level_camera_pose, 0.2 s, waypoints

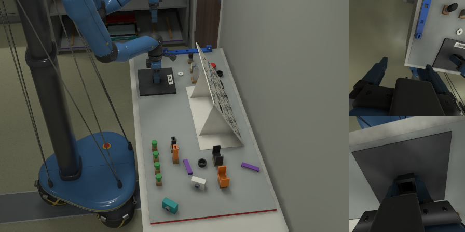R -85 1309 1627, 1 100 0, -12 0 99, 40. L -103 1117 1910, 0 100 0, 13 0 -99, 94. Base. Camera 1348, 0 70 72, 100 0 0
R479827657501600500488500599040 L474779727500600500513500401094 B500500500

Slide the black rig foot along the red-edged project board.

R478825657500600500493500600028
